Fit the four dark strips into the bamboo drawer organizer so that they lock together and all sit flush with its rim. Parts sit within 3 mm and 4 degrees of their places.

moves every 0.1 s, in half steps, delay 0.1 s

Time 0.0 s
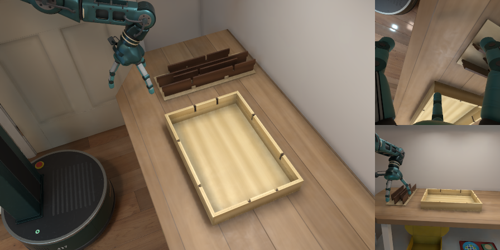C550 R445684457500600500596500528148t500416653i573542653m427542653e402602455

hold
R504500502500494497500t500506500i495497500m505497500
R511502504502484493500t500512500i490494500m510494500
R518502509504474492500t500511500i490494500m510494500
R523500512504464489500t500509500i491495500m509495500
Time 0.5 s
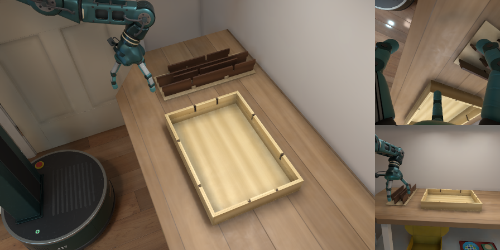C550 R448684458504600502592496538130t500427653i564537653m436537653e400603456

R530496514504452483500t500506500i491495500m509495500
R533494517506442482500t500505500i491495500m509495500
R534486521503436485500t500505500i491495500m509495500
R533476524500432487500t500507500i491495500m509495500
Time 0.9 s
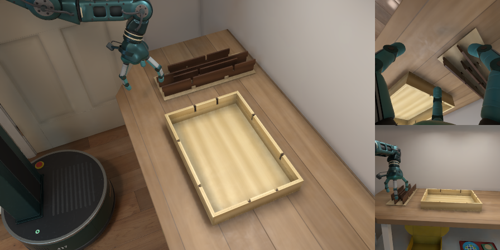C550 R455683462513599509568485571110t500434653i553531653m447531653e396608458

R533470527499428493500t500508500i491495500m509495500
R532466528497428497500t500508500i490494500m510494500
R533464527496428498500t500508500i490494500m510494500
R534464528494428500500t500508500i490494500m510494500
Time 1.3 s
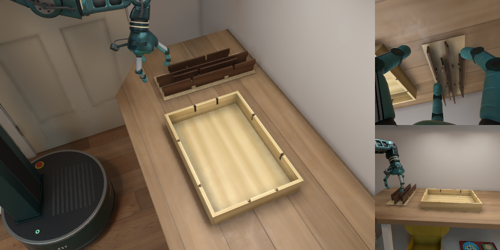C550 R462676468510599514522484596086t500444653i542524653m458524653e396607462

R534464528493428501500t500508500i490494500m510494500
R533466527493428501500t500509500i489494500m511494500
R533466527493428498500t500512500i489494500m511494500
R533466527493430498500t500512500i489493500m511493500
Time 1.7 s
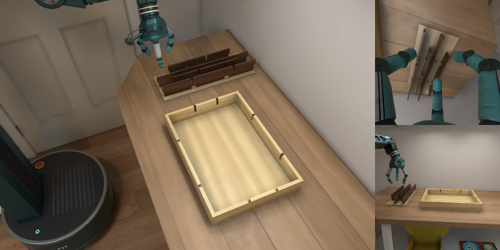C550 R468669473503599513475489596063t500453653i531518653m469518653e398603465

R533466527493430498500t500513500i489493500m511493500
R533466527492428496500t500513499i494497499m506497499
R532468525492430496500t500513499i494497499m506497499
R532470525492432496500t500510499i498499499m502499499
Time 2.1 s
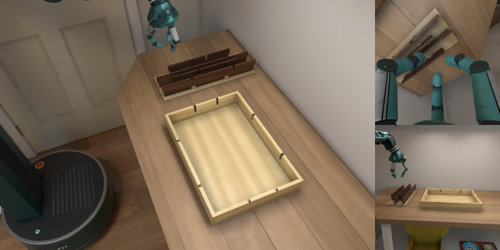C550 R476661479499600506425495566033t500472652i520512652m480512652e400599468

R529472522493440495500t500507497i487493495m513493495
R524478519495448497500t500501500i499499500m501499500
R520482514496458498500t500500501i499500500m501500500
R515486511496468498500t500512496i488493493m512493493
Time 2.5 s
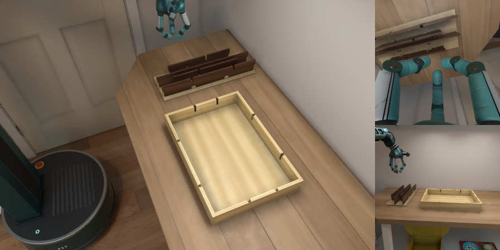C550 R481656483499600501405499532022t500477652i515509651m485509651e402596469

R508492506499482498500t500500501i502501501m498501501
R504496505500492497500t500502500i498499500m502499500
Rt500496503i509505505m491505505
hold
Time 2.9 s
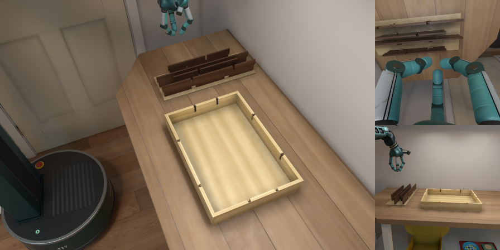C550 R483655484501600500403501523016t500480651i512507650m488507650e402596469

R499502498
hold
hold
R499502498
hold
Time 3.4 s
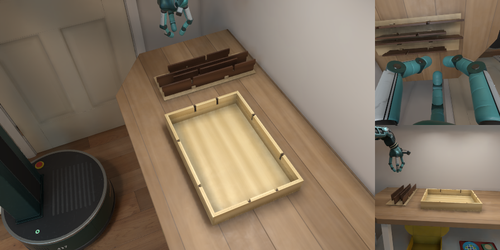C550 R483655484501600500403501524024t500480653i517510653m483510653e402596469

hold
hold
B500500497
B501500488
B503500476
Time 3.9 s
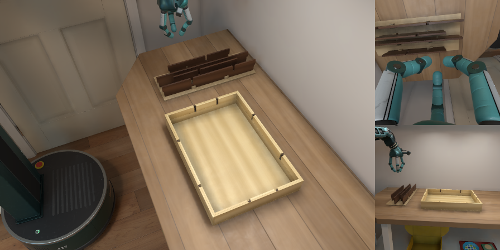C550 R483655483501600500403501524024t500480653i517510653m483510653e402597467

B505500464
R502500496 B506500454
R503500495 B507500444
B507500436
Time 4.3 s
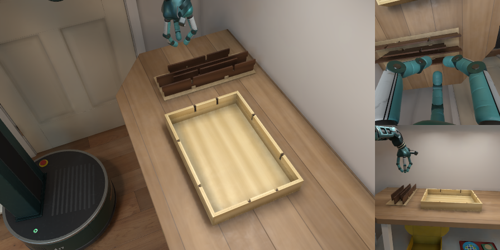C550 R488655464501600500406501535024t500480653i517510653m483510653e407597456

R500500497 B508499430
R499500498501502502500 B509499425
R499500498 B510499423
R502500499500500500500 B510499422
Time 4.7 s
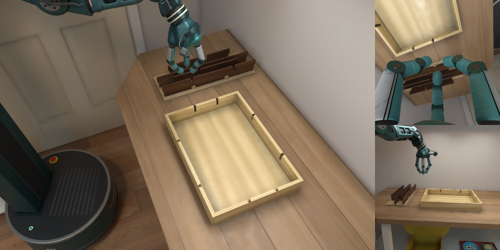C550 R493655426500600500416500555024t500480653i517510653m483510653e413596435

B509499422
B509499424
B509499429
B508499436
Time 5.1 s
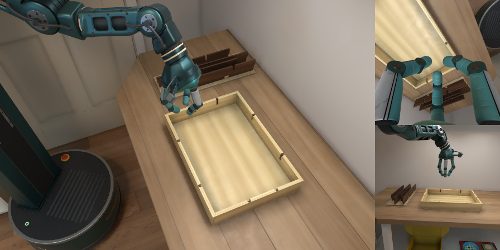C550 R489655385500600500431500572024t500480653i517510653m483510653e413596413

B506499444
R500500503 B506500452
B505500462
B503500473
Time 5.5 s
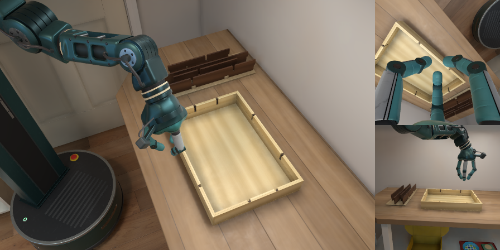C550 R481655361500600500442500582024t500480653i517510653m483510653e410596402

R501500504 B501500485
B503500495
R501498504 B513500500
B527500501
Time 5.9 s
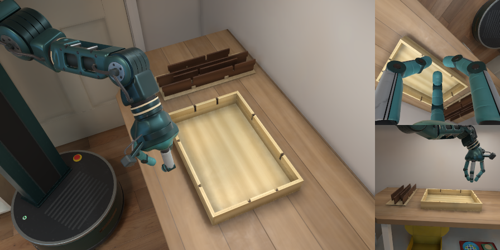C550 R478655352500600500447500585024t500480653i517510653m483510653e409596397

B540500502
B551500502
B558500501
B560500501
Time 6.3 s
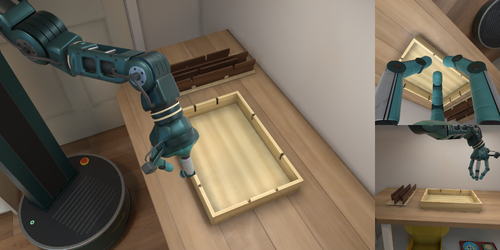C550 R491654346501600500447500585024t500480653i517510653m483510653e423596390

B557500501
B550500500
B540500500
B527500500
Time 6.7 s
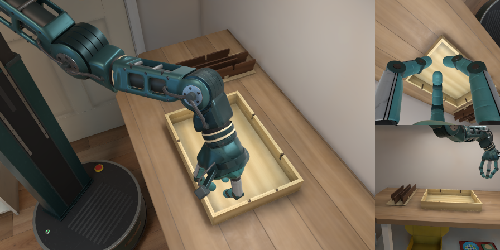C550 R516655333500600500447500585024t500480653i517510653m483510653e448596377

B512500500
hold
hold
hold
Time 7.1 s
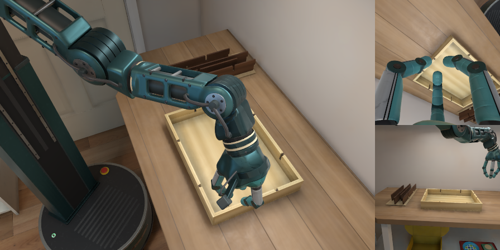C550 R520655331500600500447500585024t500480653i517510653m483510653e451596375

hold
hold
hold
hold
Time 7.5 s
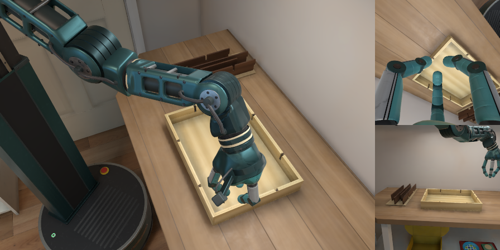C550 R520655331500600500447500585024t500480653i517510653m483510653e451596375

hold
R499500517503510500500t500502500i499499500m501499500
R503504534507522499500t500504499i495497498m505497498
R508510553510534497500t500502500i499499500m501499500
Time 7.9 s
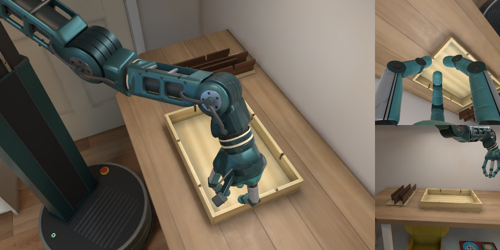C550 R519655333500600502451499587022t500481653i517510653m483510653e452596377

R508512569513542497500
R508514587516552500500
R509514597517560499500
R510514604519564497500
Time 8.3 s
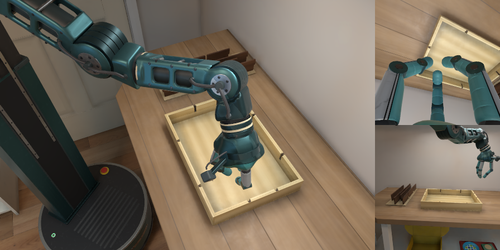C550 R522658350504599511483490598020t500482652i516509653m484509653e454597384

R508516606519566497500
R508516606519566497500
R506516607519566497500
R506514607519566497500
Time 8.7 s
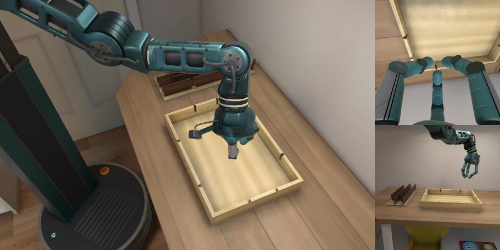C550 R524661373515597520530477592020t500482652i516509653m484509653e456598393

R506512607517566499500
R506512607517566499500
R509514607517566499500
R509512607518566500500
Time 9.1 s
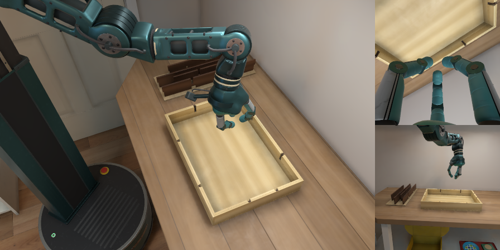C550 R526664396527594521569466564020t500482652i516509653m484509653e457599403

R506508607520566502500
R502506608518566503500
R499502608519568505500
R498496609519568507500
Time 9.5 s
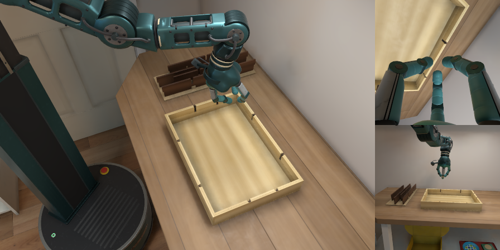C550 R527666419535592517590462519020t500482652i516509653m484509653e456600412

R495492609519568510500
R492488609520568512500
R488484607520566512500
R487482605520566512500
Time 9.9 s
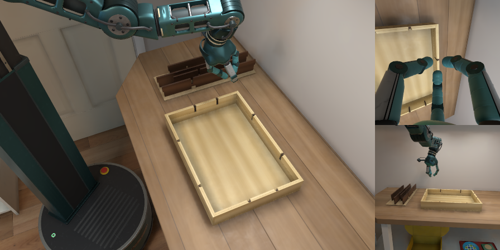C550 R525664443535593511590470468020t500482652i516509653m484509653e455600421

R485480604522566513500
R484480602522564513500
R483480598522562513500
R484480587520556512500
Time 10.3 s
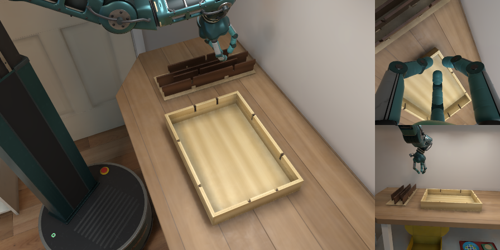C550 R522660465531595509566485426020t500482652i516509653m484509653e452602429

R487482574518548509500
R490488556514536507500
R492492541510526505500
R495494522507514502500
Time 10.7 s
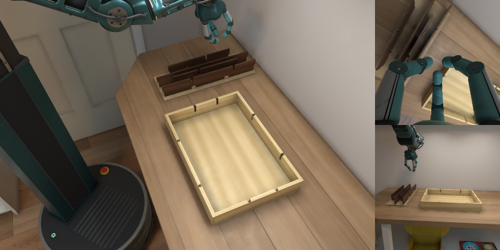C550 R519657480527596510539498408020t500482652i516509653m484509653e448604434

hold
hold
hold
hold
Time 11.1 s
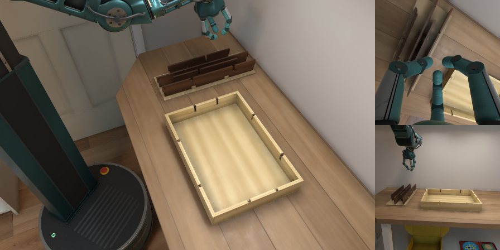C550 R518656482527596511536500407020t500482652i516509653m484509653e448605434

hold
R502498499
hold
hold
R502500499
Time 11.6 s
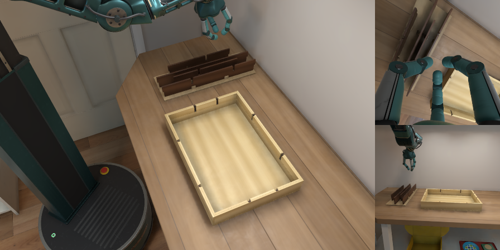C550 R519656482527596511536500407020t500482652i516509653m484509653e448605434

hold
R500500500
R500508500e500508500
R500520500e500520500
R500532500e500534500
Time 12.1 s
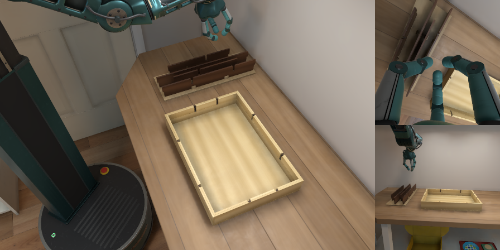C550 R519658482527596511536500407020t500482652i516509653m484509653e448606434

R500542500e500542500
R500554500e500544500
R500554500e500542500
R500544500e500542500
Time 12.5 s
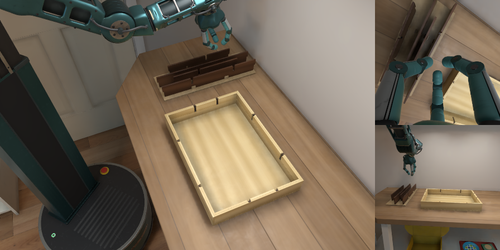C550 R519669482527596511536500407020t500482652i516509653m484509653e448615434

R500540500e500542500
R500540500e500542500
R500542500e500542500
R500542500e500542500
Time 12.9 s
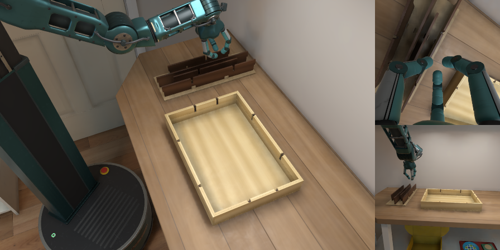C550 R519678482527596511536500407020t500482652i516509653m484509653e448625434

R500542500e500542500
R499542498e500542500
R499538498e500540500
R500536500e500538500
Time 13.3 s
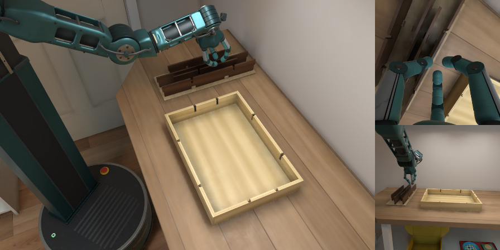C550 R519687482527596511536500407020t500482652i516509653m484509653e448633434

R500530500e501538502
R500516500e501530502
hold
hold
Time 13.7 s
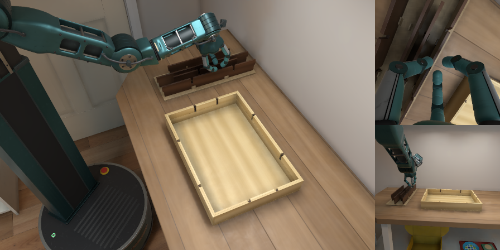C550 R519691482527596511536500407020t500482652i516509653m484509653e448639434

hold
hold
hold
R499518498
R499532498
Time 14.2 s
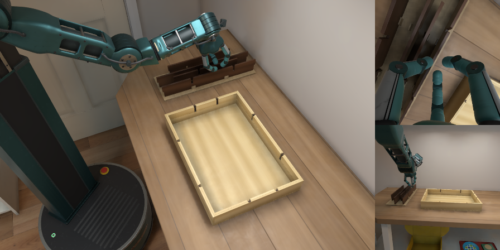C550 R519691482527596511536500407020t500482652i516509653m484509653e448639434

R497534497
R499528498499500498500
R500526497
R500524497
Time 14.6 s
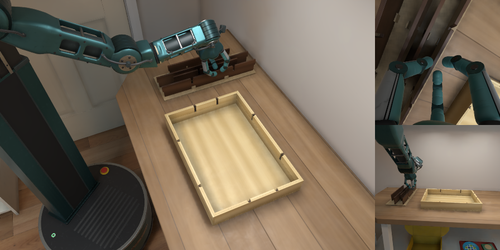C550 R519698481528596510536500407020t500482652i516509653m484509653e448640434

hold
R500504500
hold
Rt500503500i497498500m503498500
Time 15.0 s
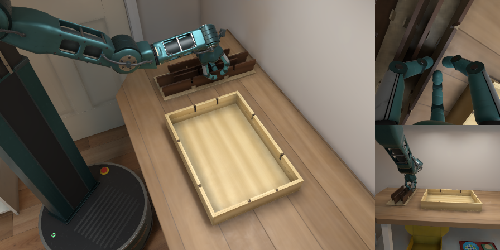C550 R519700481528596510536500407020t500482653i516509653m484509653e448640434

Rt500505500i495497500m505497500
Rt500505500
Rt500505500i495497500m505497500
Rt500501500i495497500m505497500
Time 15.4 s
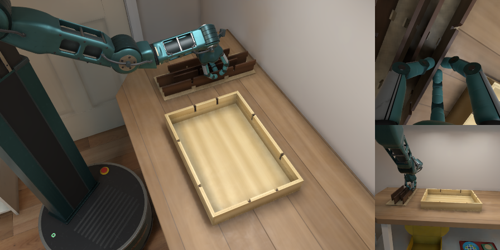C550 R519700481528595510536500407011t500486653i512507653m488507653e448640434

Rt500500499i494497499m501499499
Ri493496499m500500499
Rt500509496i492495495m508495495
Rt500521489i477487483m524486484
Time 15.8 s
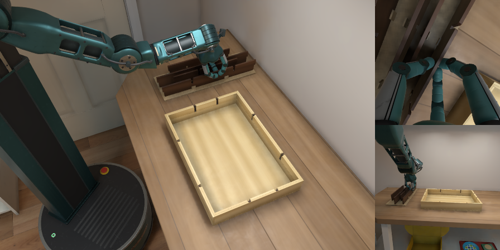C550 R519700481528595510536500407007t500485653i508504654m490506652e448640434

Rt500531480i467481467m534480470
Rt500534476i464479463m535480466
Ri465480464m534481467
hold
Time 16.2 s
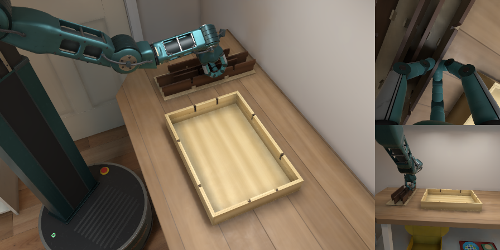C550 R519701481528596510536500407000t500487652i505503651m495503650e448640434

Rt500533477m533481468
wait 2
R500490500500500503500
R502480499
R502472499498500504500m534481466
